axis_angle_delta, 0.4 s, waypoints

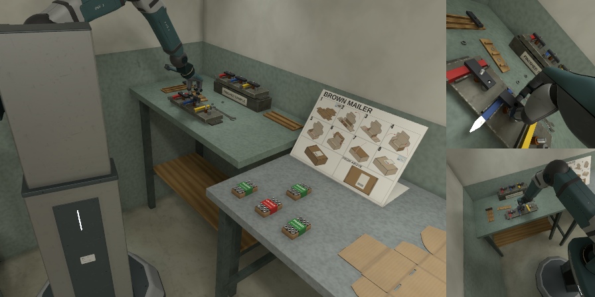R 369 -573 930, 2 0 -100, 42 -91 1, 9, tips 16 29 124, 16 61 125, 6 45 63. Base. Camera -1099 -54 1536, 79 -37 -50, -40 -92 4

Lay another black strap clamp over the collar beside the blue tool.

position: 0.0 0.0 -0.8; rotation: -0.24 -0.65 -0.72 0.7; gripper: 0.0; thumb: 0.1 1.6 -0.5; index: 0.3 -1.6 -0.5; middle: 0.0 0.0 0.0
base: 0.0 0.0 0.0
